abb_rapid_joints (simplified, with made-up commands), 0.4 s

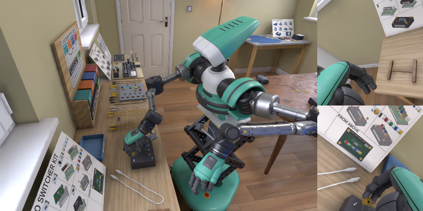R joints 87 2 -83 77 38 -89 84, 575 102 96, 0 0 -100, 98 -20 0, 8, tips 15 36 124, 23 58 125, 5 58 125, -10 43 56, -22 41 51. L joints 68 112 -54 131 72 -61 54, 420 432 201, 1 0 -100, -92 -39 -1, 25, tips 15 -27 124, 24 -67 125, 6 -67 125, -10 -40 66, -22 -39 59. Torso joints 190. Base. Camera 713 768 805, -31 -78 -54, -93 37 1
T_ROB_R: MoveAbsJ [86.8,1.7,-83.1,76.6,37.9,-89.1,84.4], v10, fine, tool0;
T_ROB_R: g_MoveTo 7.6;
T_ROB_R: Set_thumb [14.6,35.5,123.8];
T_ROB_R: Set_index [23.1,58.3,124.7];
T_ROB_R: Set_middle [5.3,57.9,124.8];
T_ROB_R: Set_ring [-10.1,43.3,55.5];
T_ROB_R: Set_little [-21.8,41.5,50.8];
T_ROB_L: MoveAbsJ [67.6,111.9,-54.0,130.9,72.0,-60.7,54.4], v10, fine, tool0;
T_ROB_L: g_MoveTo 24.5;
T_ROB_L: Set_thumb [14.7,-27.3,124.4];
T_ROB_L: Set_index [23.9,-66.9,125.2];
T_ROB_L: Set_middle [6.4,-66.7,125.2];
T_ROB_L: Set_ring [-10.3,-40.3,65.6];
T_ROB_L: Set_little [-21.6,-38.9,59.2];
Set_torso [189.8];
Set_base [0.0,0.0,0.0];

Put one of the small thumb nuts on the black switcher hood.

T_ROB_R: MoveAbsJ [86.0,1.1,-83.5,75.7,37.0,-88.1,84.9], v30, fine, tool0;
T_ROB_R: g_MoveTo 0.0;
T_ROB_R: Set_thumb [16.6,55.0,116.6];
T_ROB_R: Set_index [21.1,46.5,120.0];
T_ROB_R: Set_middle [5.2,48.5,120.5];
T_ROB_R: Set_ring [-10.2,43.6,55.3];
T_ROB_R: Set_little [-21.4,41.5,50.8];
T_ROB_L: MoveAbsJ [67.6,112.0,-54.1,130.9,72.1,-60.6,54.3], v10, fine, tool0;
T_ROB_L: g_MoveTo 25.4;
T_ROB_L: Set_thumb [14.7,-26.3,124.7];
T_ROB_L: Set_index [23.8,-66.9,125.2];
T_ROB_L: Set_middle [6.4,-66.9,125.2];
T_ROB_L: Set_ring [-10.4,-40.2,65.6];
T_ROB_L: Set_little [-21.2,-39.0,59.2];
Set_base [0.0,0.1,0.0];
